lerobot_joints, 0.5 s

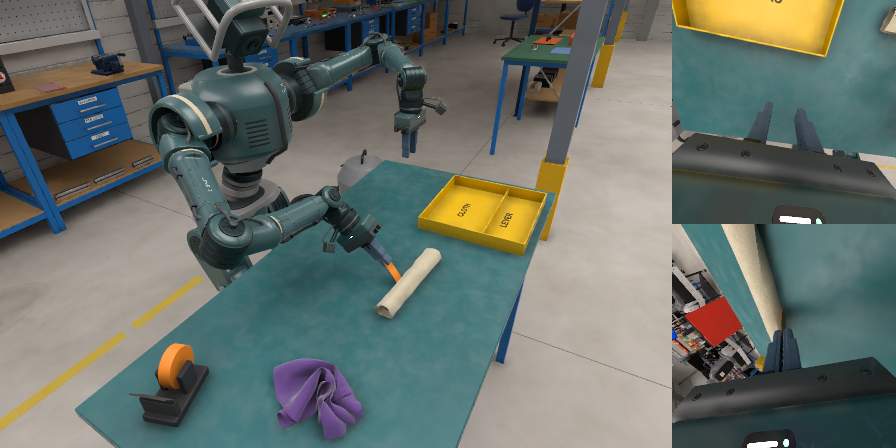R joints 66 30 -98 114 -163 73 7, 474 -38 55, 69 16 -71, -72 4 -69, 2. L joints 126 68 -124 120 -79 83 45, 380 301 203, 1 0 -100, -5 -100 0, 32. Torso joints 418. Base. Camera 846 -793 693, -48 70 -53, 84 54 -5
{"right_j1.pos": 65.5, "right_j2.pos": 29.9, "right_j3.pos": -97.5, "right_j4.pos": 114.3, "right_j5.pos": -163.3, "right_j6.pos": 73.2, "right_j7.pos": 6.8, "right_grip.pos": 1, "left_j1.pos": 125.9, "left_j2.pos": 67.8, "left_j3.pos": -124.1, "left_j4.pos": 120.1, "left_j5.pos": -79.1, "left_j6.pos": 83.0, "left_j7.pos": 44.9, "left_grip.pos": 29, "t1.pos": 417.8, "forward.pos": 0.0, "left.pos": 0.0, "turn_left.pos": 0.0}

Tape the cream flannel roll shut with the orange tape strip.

{"right_j1.pos": 69.3, "right_j2.pos": 29.6, "right_j3.pos": -95.6, "right_j4.pos": 108.8, "right_j5.pos": -151.5, "right_j6.pos": 68.6, "right_j7.pos": 1.5, "right_grip.pos": 3, "left_j1.pos": 125.8, "left_j2.pos": 67.8, "left_j3.pos": -124.1, "left_j4.pos": 120.1, "left_j5.pos": -79.2, "left_j6.pos": 82.9, "left_j7.pos": 44.9, "left_grip.pos": 29, "t1.pos": 418.2, "forward.pos": -0.1, "left.pos": -0.1, "turn_left.pos": 0.0}
